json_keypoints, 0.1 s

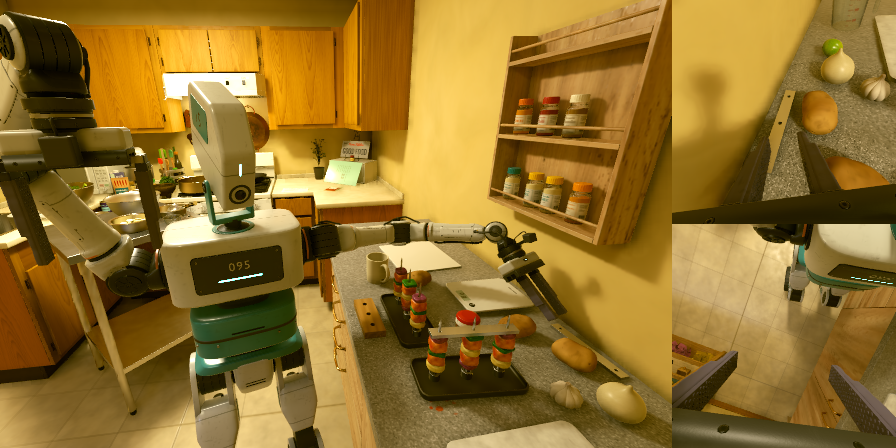R 323 -185 1313, 0 0 -100, 0 100 0, 128. L 383 779 977, 75 13 -64, 17 -99 0, 38. Base. Camera 828 -3 1487, -89 32 -33, 35 94 -2
{"right": {"points": [323.1, -185.3, 1433.4, 323.2, -259.2, 1313.3, 323.2, -111.2, 1313.5]}, "left": {"points": [292.9, 763.3, 1054.4, 388.3, 750.2, 977.1, 378.3, 807.8, 977.2]}, "base": [0.0, 0.0, 0.000]}

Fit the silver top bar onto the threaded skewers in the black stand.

{"right": {"points": [322.9, -184.9, 1433.0, 322.9, -258.8, 1312.9, 323.0, -110.8, 1313.0]}, "left": {"points": [315.2, 768.8, 1046.5, 410.6, 755.9, 969.1, 400.6, 813.5, 969.2]}}
